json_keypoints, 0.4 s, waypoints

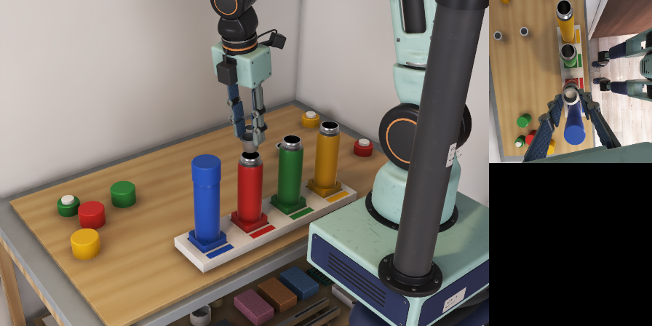R 387 61 262, 2 -15 -99, -99 -17 0, 38. Base. Camera -491 762 864, 67 -53 -52, -61 -79 1
{"arm": {"points": [383.9, 78.4, 380.3, 415.6, 65.6, 261.6, 358.2, 55.6, 261.7]}, "base": [0.0, 0.0, 0.000]}

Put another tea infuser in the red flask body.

{"arm": {"points": [384.0, 73.2, 361.9, 412.0, 64.4, 242.7, 360.1, 55.7, 242.7]}, "base": [-0.1, 0.1, 0.000]}
